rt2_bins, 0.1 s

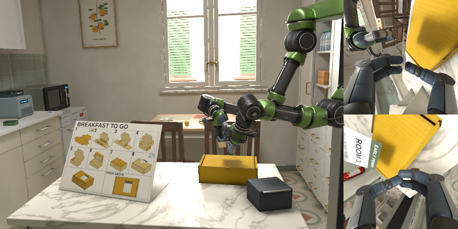R 564 -186 997, 1 50 -87, -2 -87 -50, 0, tips 0 -5 129, 12 4 130, -12 4 130. L 638 -77 1038, -18 -87 -46, 32 39 -86, 1, tips 0 14 126, 12 -4 128, -12 -4 128. Base. Camera 1351 932 1381, -41 -89 -18, -90 43 -4

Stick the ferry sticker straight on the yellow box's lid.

0 128 128 128 128 128 128 255 128 128 128 128 128 128 128 128 128 123 122 128 128 128 128 255 128 127 129 128 130 128 128 129 128 128 128 128
